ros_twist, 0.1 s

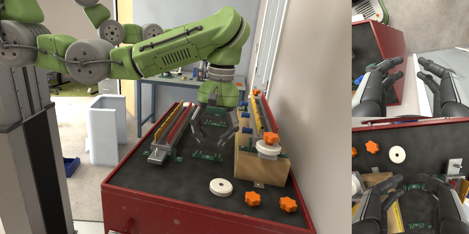R 552 -231 1065, -1 1 -100, -96 27 1, 30, tips 18 -23 146, 18 23 147, -18 23 146, -18 -23 147. L 599 420 1088, 0 -1 -100, 40 92 -1, 30, tips 19 23 146, 18 -23 146, -18 -23 146, -18 23 147. Base. Camera 463 -734 1315, -1 93 -37, 100 3 5

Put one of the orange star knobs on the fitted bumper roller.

right_twist: {linear: {x: 0.070, y: -0.206, z: -0.053}, angular: {x: 0.01, y: -0.01, z: -0.04}}
right_gripper: {position: 0.030}
right_thumb: {thumb_x: 0.000, thumb_y: 0.000, thumb_z: 0.000}
right_index: {index_x: 0.000, index_y: 0.000, index_z: 0.000}
right_middle: {middle_x: 0.000, middle_y: 0.000, middle_z: 0.000}
right_ring: {ring_x: 0.000, ring_y: 0.000, ring_z: 0.000}
left_twist: {linear: {x: 0.001, y: -0.003, z: 0.000}, angular: {x: 0.00, y: 0.00, z: 0.00}}
left_gripper: {position: 0.029}
left_thumb: {thumb_x: 0.000, thumb_y: 0.000, thumb_z: 0.000}
left_index: {index_x: 0.000, index_y: 0.000, index_z: 0.000}
left_middle: {middle_x: 0.000, middle_y: 0.000, middle_z: 0.000}
left_ring: {ring_x: 0.000, ring_y: 0.000, ring_z: 0.000}
cmd_vel: {linear: {x: 0.000, y: 0.000}, angular: {z: 0.00}}
